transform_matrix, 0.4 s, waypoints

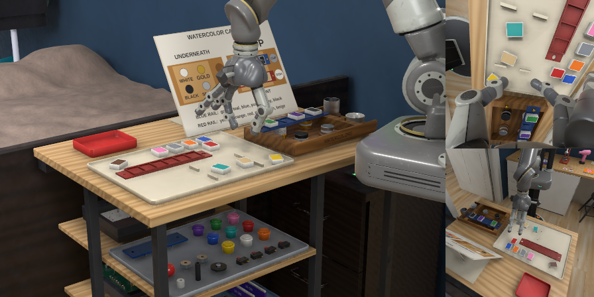R 533 -6 99, 4 -1 -100, 99 -12 4, 45, tips 0 -35 176, 30 124 157, 0 33 179, -30 125 157. Camera -444 1458 639, 55 -77 -33, -82 -58 -1
matrix: 0.121 0.992 0.036 0.533 0.993 -0.120 -0.011 -0.006 -0.007 0.037 -0.999 0.099; gripper: 0.045; thumb: 0.000 -0.035 0.176; index: 0.030 0.124 0.157; middle: 0.000 0.033 0.179; ring: -0.030 0.125 0.157

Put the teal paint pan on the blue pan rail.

matrix: 0.067 0.997 0.033 0.532 0.998 -0.067 -0.004 0.085 -0.002 0.033 -0.999 0.083; gripper: 0.046; index: 0.030 0.124 0.158; ring: -0.030 0.124 0.157
